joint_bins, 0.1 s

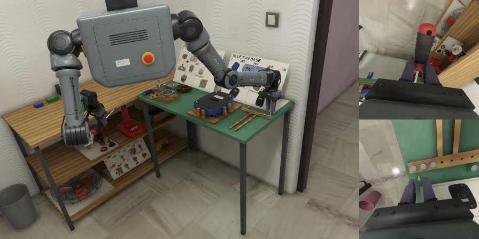R joints 9 27 66 50 -13 -78 3, 237 -738 46, 0 0 -100, 85 52 1, 22. L joints -31 4 8 126 -43 -68 -4, 311 224 144, 37 -11 -92, 67 72 18, 27. Torso joints 603. Base. Camera -1163 18 933, 85 -13 -51, -21 -97 -11

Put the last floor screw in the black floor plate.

128 129 124 123 130 133 129 60 128 128 128 128 128 128 128 0 128 128 128 128
